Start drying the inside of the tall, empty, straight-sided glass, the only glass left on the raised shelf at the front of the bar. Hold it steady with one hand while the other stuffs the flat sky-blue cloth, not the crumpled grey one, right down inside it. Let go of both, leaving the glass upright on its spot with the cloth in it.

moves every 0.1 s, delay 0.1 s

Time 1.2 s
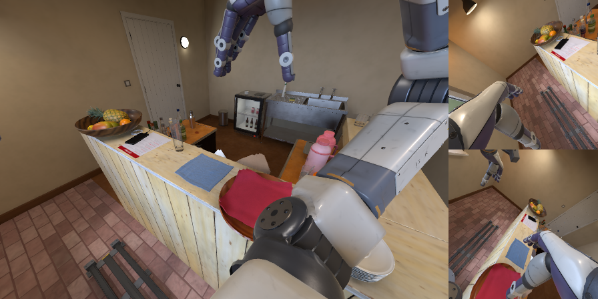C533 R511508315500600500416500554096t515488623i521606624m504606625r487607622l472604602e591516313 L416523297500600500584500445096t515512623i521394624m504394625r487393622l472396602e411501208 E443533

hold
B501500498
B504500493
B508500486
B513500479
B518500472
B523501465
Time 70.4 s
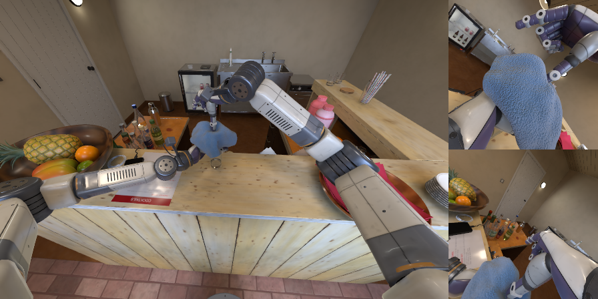C542 R483570367474595517438470572072t515488623i515606623m507544574r490540566l478539559e577572312 L501595356600507503503500400027t516467622i521404627m504446624r488427622l472423609e385580289 E502542

hold
hold
hold
hold
hold
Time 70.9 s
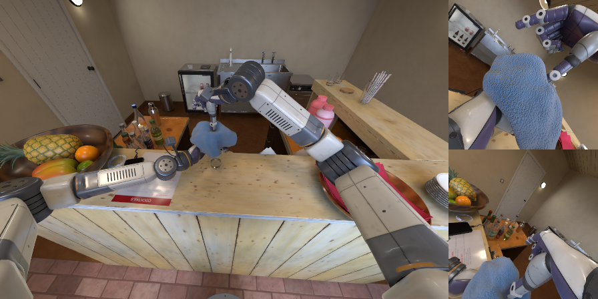C542 R483570367474595517438470572072t515488623i515606623m507544574r490540566l478539559e577572312 L501595356600507503503500400027t516467622i521404627m504446624r488427622l472423609e385580289 E502542

hold
hold
hold
hold
hold
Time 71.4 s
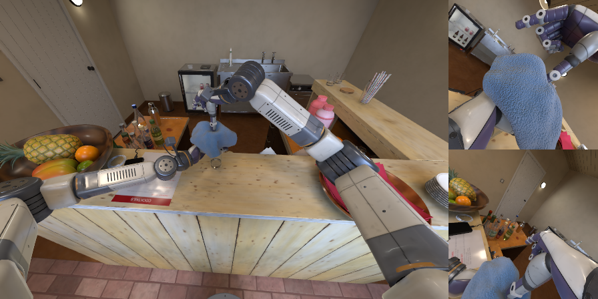C542 R483570367474595517438470572072t515488623i515606623m507544574r490540566l478539559e577572312 L501595356600507503503500400027t516467622i521404627m504446624r488427622l472423609e385580289 E502542

hold
hold
hold
hold
hold
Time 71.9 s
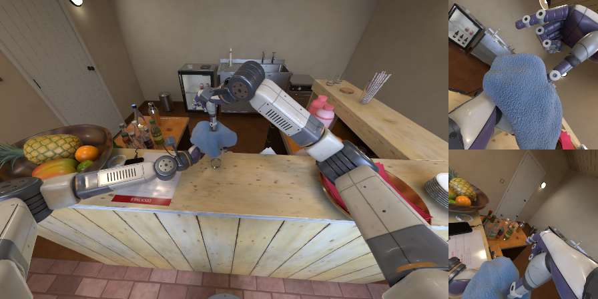C542 R483570367474595517438470572072t515488623i515606623m507544574r490540566l478539559e577572312 L501595356600507503503500400027t516467622i521404627m504446624r488427622l472423609e385580289 E502542

hold
hold
hold
hold
hold
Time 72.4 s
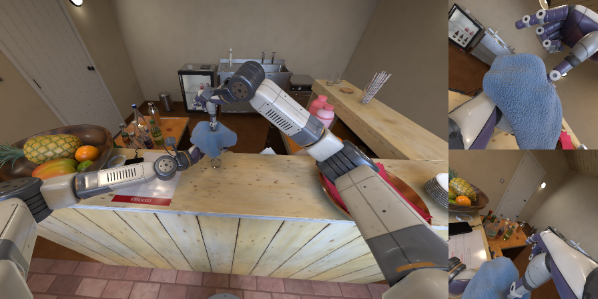C542 R483570367474595517438470572072t515488623i515606623m507544574r490540566l478539559e577572312 L501595356600507503503500400027t516467622i521404627m504446624r488427622l472423609e385580289 E502542

hold
hold
hold
hold
hold
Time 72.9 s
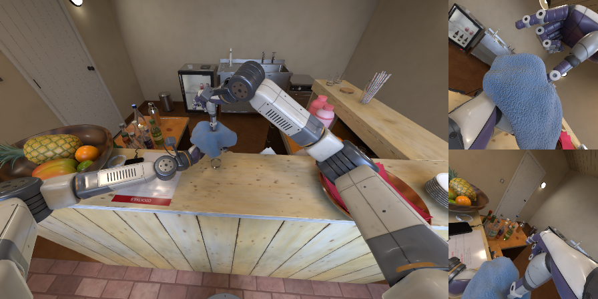C542 R483570367474595517438470572072t515488623i515606623m507544574r490540566l478539559e577572312 L501595356600507503503500400027t516467622i521404627m504446624r488427622l472423609e385580289 E502542

hold
hold
hold
hold
hold
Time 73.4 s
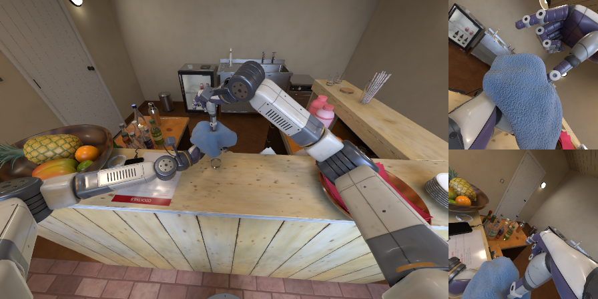C542 R483570367474595517438470572072t515488623i515606623m507544574r490540566l478539559e577572312 L501595356600507503503500400027t516467622i521404627m504446624r488427622l472423609e385580289 E502542

hold
R500491502
R499482504
R499478505
R498483506
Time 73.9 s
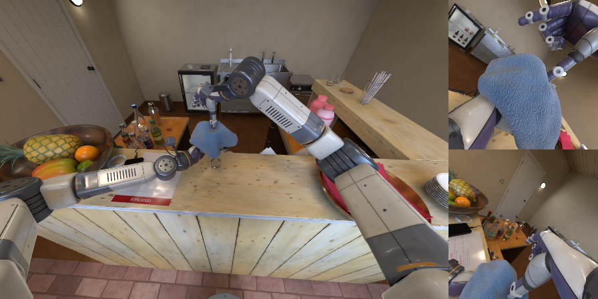C542 R482567367473595517438470572072t515488623i515606623m507544574r490540566l478539559e576570312 L501595356600507503503500400027t516467622i521404627m504446624r488427622l472423609e385580289 E502542

R499490504
R499496502
hold
hold
hold
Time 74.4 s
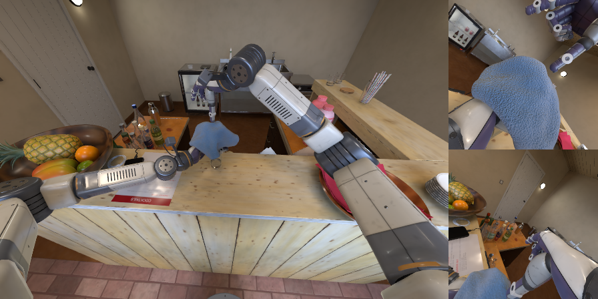C542 R482562369474595517438470572072t515488623i515606623m507544574r490540566l478539559e574567313 L501595356600507503503500400027t516467622i521404627m504446624r488427622l472423609e385580289 E502542

hold
hold
hold
hold
hold
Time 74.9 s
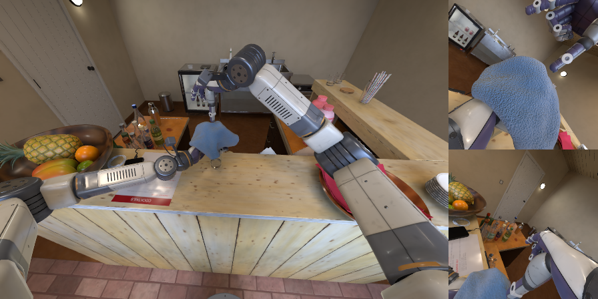C542 R482562369474595517438470572072t515488623i515606623m507544574r490540566l478539559e574567313 L501595356600507503503500400027t516467622i521404627m504446624r488427622l472423609e385580289 E502542

hold
hold
hold
hold
hold
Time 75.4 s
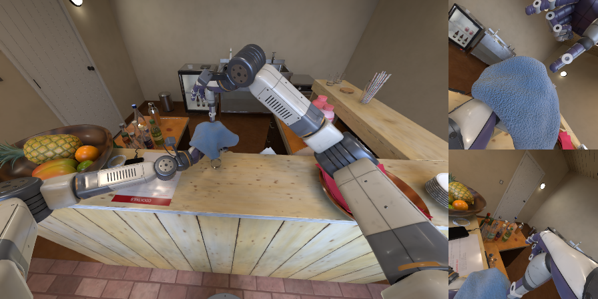C542 R482562369474595517438470572072t515488623i515606623m507544574r490540566l478539559e574567313 L501595356600507503503500400027t516467622i521404627m504446624r488427622l472423609e385580289 E502542

hold
hold
hold
hold
hold
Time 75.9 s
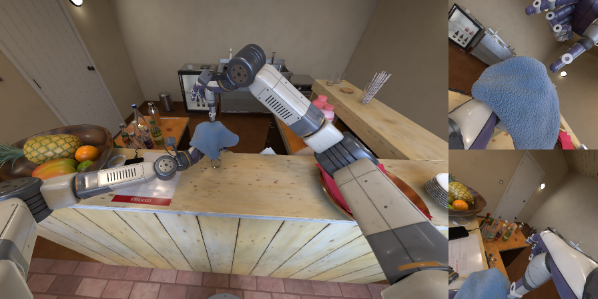C542 R482562369474595517438470572072t515488623i515606623m507544574r490540566l478539559e574567313 L501595356600507503503500400027t516467622i521404627m504446624r488427622l472423609e385580289 E502542

hold
hold
hold
R497503508500501500500
R494506515
